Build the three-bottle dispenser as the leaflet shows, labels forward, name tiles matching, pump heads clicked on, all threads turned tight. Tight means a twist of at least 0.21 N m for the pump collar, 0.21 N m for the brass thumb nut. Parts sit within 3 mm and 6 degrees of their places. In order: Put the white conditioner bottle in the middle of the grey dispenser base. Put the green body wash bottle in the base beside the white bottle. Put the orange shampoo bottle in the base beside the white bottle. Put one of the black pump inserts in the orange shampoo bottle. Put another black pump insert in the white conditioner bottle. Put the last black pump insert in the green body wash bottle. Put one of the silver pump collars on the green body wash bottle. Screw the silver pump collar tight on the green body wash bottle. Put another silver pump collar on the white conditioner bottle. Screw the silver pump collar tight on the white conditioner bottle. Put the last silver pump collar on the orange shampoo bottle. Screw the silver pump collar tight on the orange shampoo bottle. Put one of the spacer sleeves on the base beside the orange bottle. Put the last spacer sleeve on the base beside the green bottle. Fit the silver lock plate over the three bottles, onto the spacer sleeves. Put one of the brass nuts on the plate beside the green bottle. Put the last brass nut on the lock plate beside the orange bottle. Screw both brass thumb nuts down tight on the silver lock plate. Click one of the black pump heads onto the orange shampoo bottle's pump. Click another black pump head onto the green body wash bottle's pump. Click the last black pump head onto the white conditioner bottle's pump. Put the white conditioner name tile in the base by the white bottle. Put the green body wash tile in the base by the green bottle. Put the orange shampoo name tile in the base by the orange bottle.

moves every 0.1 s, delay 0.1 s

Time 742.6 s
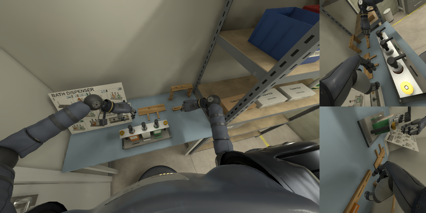C554 R550663361495582557403511477033t515513624i515580626m506543574r490540566l478539560e574629265 L454642329500600500408500460034t515478625i523429626m506429625r490460566l478461560e381585261

R519500519500500499500
R523500524499500498500
R524501524499501498500
R525501523499501498500
R523501521500500498500
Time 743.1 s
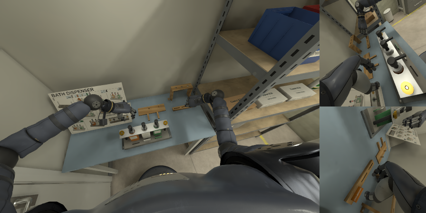C554 R561663372498583556403513478033t515513624i515580626m506543574r490540566l478539560e579625275 L454642329500600500408500460034t515478625i523429626m506429625r490460566l478461560e381585261

R517506515
R510511510
R505509505
hold
hold
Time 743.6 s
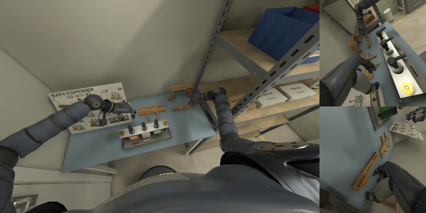C554 R568667378499583556404514477033t515513624i515580626m506543574r490540566l478539560e581621283 L454642329500600500408500460034t515478625i523429626m506429625r490460566l478461560e381585261

hold
R500507500e495501501
R500514501499501499500
R500515501
R500512500500500500500
